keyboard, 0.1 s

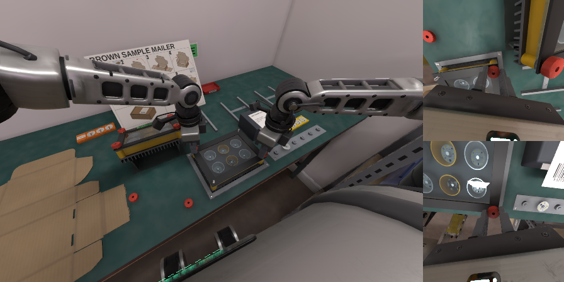R 175 381 275, 0 100 0, 66 0 75, 24. L -61 386 300, 0 100 0, -11 0 99, 24. Base. Head -23 50. Camera 462, 0 77 64, 100 0 0

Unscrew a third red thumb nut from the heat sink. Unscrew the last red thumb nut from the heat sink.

R> f1 e2 z11 L> x6
